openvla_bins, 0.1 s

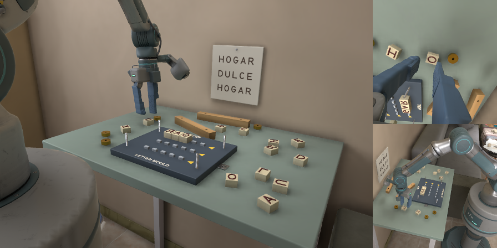R -121 -48 938, 5 97 25, 72 -20 66, 34. Base. Camera 311, 2 -95 -32

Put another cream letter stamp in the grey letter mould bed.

128 128 128 128 128 128 98 128 128 128
